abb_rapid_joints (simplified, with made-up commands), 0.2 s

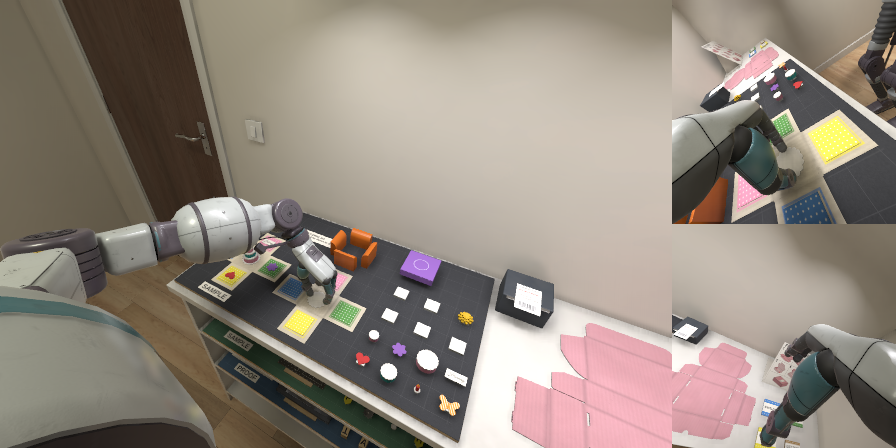R joints 80 70 -32 111 -107 94 -150, 631 -441 534, 0 0 -100, 100 0 0, 119, tips 21 -14 152, 30 130 154, 6 130 155. L joints 35 67 -34 90 105 -67 -79, 555 459 34, 0 0 -100, -17 99 0, 20, tips 21 -29 153, 23 -84 155, 9 -55 81. Torso joints 532. Base. Head 39 37. Camera 141 55 723, 62 51 -60, 63 -77 0
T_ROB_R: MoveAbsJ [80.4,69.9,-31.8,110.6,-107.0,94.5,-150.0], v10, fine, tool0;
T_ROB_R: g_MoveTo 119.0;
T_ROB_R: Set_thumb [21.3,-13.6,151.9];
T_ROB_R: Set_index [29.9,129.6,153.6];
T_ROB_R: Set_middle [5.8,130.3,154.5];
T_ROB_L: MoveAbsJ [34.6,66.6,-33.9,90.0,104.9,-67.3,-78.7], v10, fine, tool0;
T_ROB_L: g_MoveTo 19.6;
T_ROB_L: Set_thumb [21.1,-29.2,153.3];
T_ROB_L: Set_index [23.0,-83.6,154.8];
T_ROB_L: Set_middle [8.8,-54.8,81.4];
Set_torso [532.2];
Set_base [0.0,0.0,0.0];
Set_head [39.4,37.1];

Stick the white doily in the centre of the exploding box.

T_ROB_R: Set_thumb [21.2,-13.5,151.9];
T_ROB_L: MoveAbsJ [34.6,66.7,-33.9,90.2,104.9,-67.3,-78.6], v10, fine, tool0;
T_ROB_L: g_MoveTo 18.5;
T_ROB_L: Set_thumb [21.1,-29.2,152.3];
T_ROB_L: Set_index [22.0,-85.6,154.8];
T_ROB_L: Set_middle [8.8,-54.8,88.4];
Set_base [0.1,-0.1,0.0];
